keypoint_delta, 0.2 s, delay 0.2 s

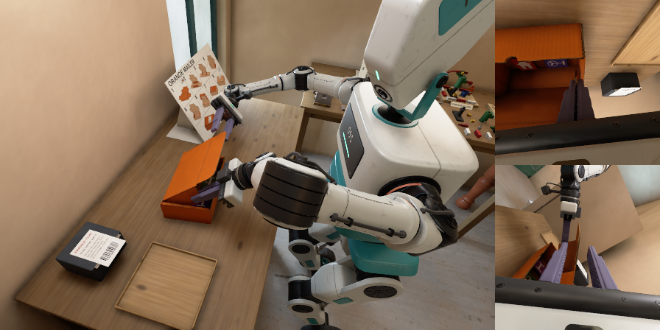R -62 552 695, -12 0 -99, -64 -77 8, 40. L -118 633 486, -76 65 10, -7 6 -100, 2. Base. Camera 1547, 4 71 71, 100 -6 0

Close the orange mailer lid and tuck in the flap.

R500501491473469503524530497 L500500500500501505499501496 B500500500
